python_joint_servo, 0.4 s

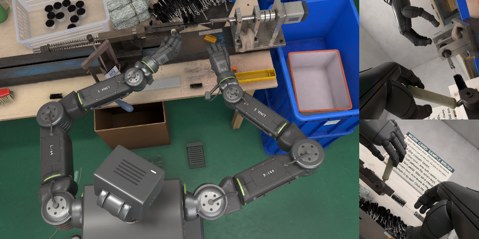R joints 102 76 -109 119 -11 -31 101, 607 -284 936, 74 17 -64, 63 14 76, 32, tips 13 17 104, 18 62 105, 3 61 105, -11 62 102, -23 64 92. L joints 82 16 -83 89 -16 -25 24, 655 -149 987, 97 -21 -12, 16 93 -33, 28, tips 13 -20 104, 18 -61 106, 3 -60 106, -10 -59 102, -23 -61 92. Torso joints 556. Base. Camera -9 -175 1983, 34 2 -94, -6 -100 -4
right.servo_j([1.779, 1.322, -1.908, 2.085, -0.184, -0.536, 1.764])
right.gripper.move(0.032)
right.move_thumb(0.013, 0.017, 0.104)
right.move_index(0.018, 0.062, 0.105)
right.move_middle(0.003, 0.061, 0.105)
right.move_ring(-0.011, 0.062, 0.102)
right.move_little(-0.023, 0.064, 0.092)
left.servo_j([1.424, 0.276, -1.446, 1.554, -0.273, -0.441, 0.427])
left.gripper.move(0.028)
left.move_thumb(0.013, -0.020, 0.104)
left.move_index(0.018, -0.061, 0.106)
left.move_middle(0.003, -0.060, 0.106)
left.move_ring(-0.010, -0.059, 0.102)
left.move_little(-0.023, -0.061, 0.092)
torso.move(0.556)
base.move(0.000, 0.000, 0.000)

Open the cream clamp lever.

right.servo_j([1.775, 1.322, -1.907, 2.084, -0.189, -0.536, 1.768])
right.move_thumb(0.012, 0.016, 0.105)
right.move_index(0.018, 0.061, 0.105)
left.servo_j([1.068, 0.297, -1.131, 1.598, -0.661, -0.332, 0.568])
left.gripper.move(0.024)
left.move_thumb(0.012, -0.020, 0.105)
left.move_index(0.018, -0.057, 0.105)
left.move_middle(0.004, -0.058, 0.105)
